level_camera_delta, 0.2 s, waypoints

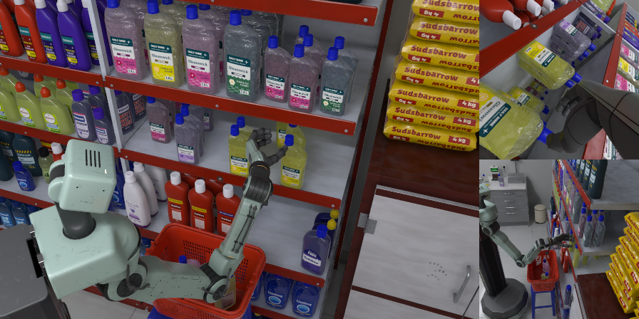R 118 975 1257, 69 4 72, -72 0 70, 52, tips 20 21 149, 27 92 150, 5 92 150, -16 92 146. Base. Camera 2247, 0 64 77, 100 0 0

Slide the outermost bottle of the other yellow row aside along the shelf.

R512502501500500500499t500500500i500500500r500499500 B500500500
